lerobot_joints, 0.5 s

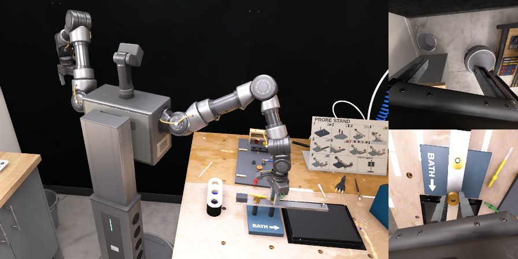R joints 152 51 92 110 28 16 153, 84 -702 123, 0 0 -100, 80 60 0, 26. L joints 159 10 118 116 19 44 132, 308 576 344, 0 0 -100, 0 -100 0, 110. Torso joints 780. Base. Camera -1000 -755 1083, 79 32 -51, 39 -92 2
{"right_j1.pos": 152.4, "right_j2.pos": 51.1, "right_j3.pos": 91.6, "right_j4.pos": 109.8, "right_j5.pos": 27.8, "right_j6.pos": 16.4, "right_j7.pos": 153.1, "right_grip.pos": 24, "left_j1.pos": 159.5, "left_j2.pos": 10.3, "left_j3.pos": 117.8, "left_j4.pos": 115.6, "left_j5.pos": 18.9, "left_j6.pos": 44.2, "left_j7.pos": 131.5, "left_grip.pos": 100, "t1.pos": 779.8, "forward.pos": 0.0, "left.pos": 0.0, "turn_left.pos": 0.0}

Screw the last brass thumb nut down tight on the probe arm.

{"right_j1.pos": 152.4, "right_j2.pos": 51.2, "right_j3.pos": 91.7, "right_j4.pos": 109.7, "right_j5.pos": 27.8, "right_j6.pos": 16.4, "right_j7.pos": 153.2, "right_grip.pos": 38, "left_j1.pos": 159.5, "left_j2.pos": 10.2, "left_j3.pos": 117.8, "left_j4.pos": 115.6, "left_j5.pos": 18.9, "left_j6.pos": 44.1, "left_j7.pos": 131.5, "left_grip.pos": 100, "t1.pos": 779.8, "forward.pos": 0.0, "left.pos": 0.0, "turn_left.pos": 0.0}
